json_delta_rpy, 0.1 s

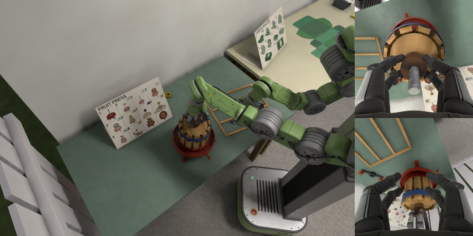R 427 -142 201, 33 1 -95, -15 99 -4, 51, tips 19 -34 147, 18 34 146, -18 33 147, -18 -33 146. L 623 -92 204, 0 -1 -100, 88 48 0, 35, tips 19 25 146, 18 -26 146, -18 -27 146, -18 27 146. Base. Camera 628 590 1220, 7 -56 -83, -99 -13 0

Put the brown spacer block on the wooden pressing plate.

{"right": {"position": {"x": 3.2, "y": -3.3, "z": -1.3}, "rotation": {"roll": -0.2, "pitch": 0.5, "yaw": -1.0}, "grip": 0.42}, "left": {"grip": 0.31, "ring": {"ring_x": 0.0, "ring_y": 1.7, "ring_z": 0.0}}}
